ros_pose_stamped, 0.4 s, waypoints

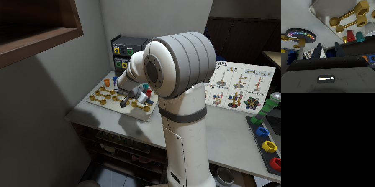R 547 37 126, 34 -59 -73, 87 49 0, 44. Base. Head -6 39. Camera 8 141 621, 77 -8 -63, -11 -99 0
pose: {position: {x: 0.5467, y: 0.0371, z: 0.1264}, orientation: {x: 0.470, y: 0.803, z: -0.184, w: 0.316}}
gripper: {position: 0.0442}
base: {forward: 0.0000, left: 0.0000, turn_left: 0.000}
head: {pan: -0.109, tilt: 0.685}

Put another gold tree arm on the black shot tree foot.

pose: {position: {x: 0.6223, y: 0.1668, z: 0.1297}, orientation: {x: 0.343, y: 0.864, z: -0.134, w: 0.344}}
base: {forward: -0.0001, left: 0.0000, turn_left: 0.000}
